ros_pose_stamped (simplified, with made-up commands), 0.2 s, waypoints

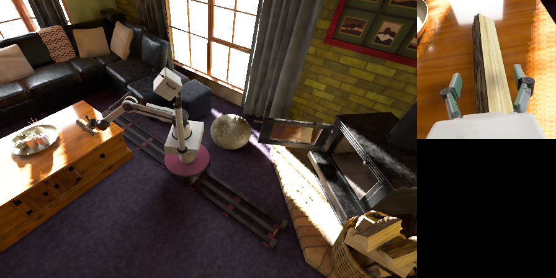R 1048 -64 41, 67 -39 -64, -50 -86 0, 106. Base. Camera -406 1446 1602, 9 -70 -71, -99 -14 1
pose: {position: {x: 1.0476, y: -0.0641, z: 0.0410}, orientation: {x: 0.873, y: -0.236, z: 0.412, w: 0.112}}
gripper: {position: 0.1060}
base: {forward: 0.0000, left: 0.0000, turn_left: 0.000}

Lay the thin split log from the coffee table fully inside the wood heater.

pose: {position: {x: 1.0670, y: -0.0745, z: 0.0261}, orientation: {x: 0.872, y: -0.235, z: 0.415, w: 0.111}}
